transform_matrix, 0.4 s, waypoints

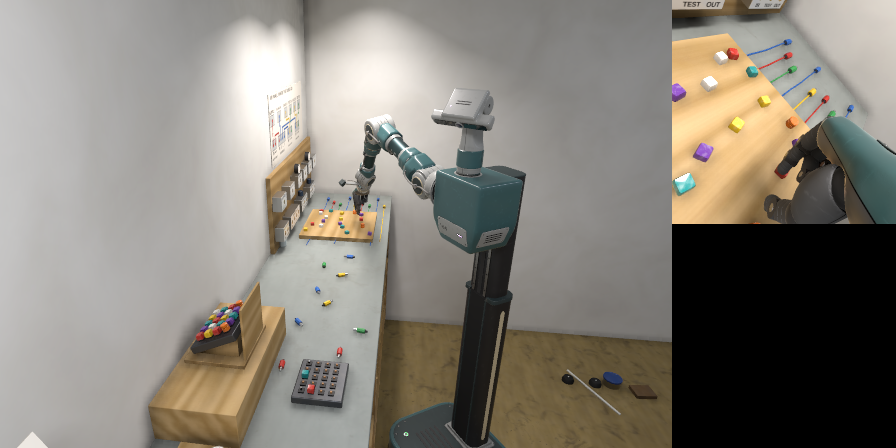R 9 -790 93, -1 1 -100, -28 -96 -1, 12, tips 15 27 125, 15 66 125, 6 44 74, -10 40 66, -22 39 60. Base. Camera 942 1001 866, -38 -84 -39, -91 42 0
matrix: 0.960 -0.280 -0.005 0.009 -0.280 -0.960 0.011 -0.790 -0.008 -0.009 -1.000 0.093; gripper: 0.012; thumb: 0.015 0.027 0.125; index: 0.015 0.066 0.125; middle: 0.006 0.044 0.074; ring: -0.010 0.040 0.066; little: -0.022 0.039 0.060
base: 0.000 0.000 0.000

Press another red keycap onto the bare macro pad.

matrix: 0.907 -0.422 -0.007 -0.034 -0.422 -0.907 0.004 -0.827 -0.008 0.000 -1.000 0.071; gripper: 0.013; thumb: 0.016 0.027 0.125; little: -0.021 0.039 0.060
